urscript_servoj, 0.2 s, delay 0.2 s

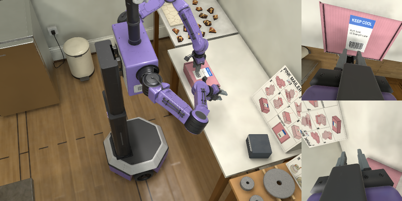R joints 87 67 62 130 -9 69 -13, 515 -234 141, 79 0 -61, -61 1 -79, 36. L joints 119 7 45 100 -45 -58 85, 451 24 132, 0 0 -100, 0 -100 0, 30. Torso joints 832. Base. Camera -202 -1156 1626, 16 56 -82, 96 -29 -1
servoj([1.5238, 1.1682, 1.0780, 2.2607, -0.1590, 1.2126, -0.2321]) # right
rq_move(157) # right
servoj([2.0740, 0.1226, 0.7783, 1.7402, -0.7898, -1.0038, 1.4859]) # left
rq_move(173) # left
set_torso([0.832])
set_base([0.000, 0.000, 0.0000])

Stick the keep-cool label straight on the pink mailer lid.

servoj([1.5229, 1.1684, 1.0776, 2.2604, -0.1604, 1.2124, -0.2309]) # right
servoj([2.2298, 0.4004, 0.7013, 1.9487, -0.8127, -1.0575, 1.3946]) # left
rq_move(150) # left
set_base([0.000, 0.000, -0.0002])
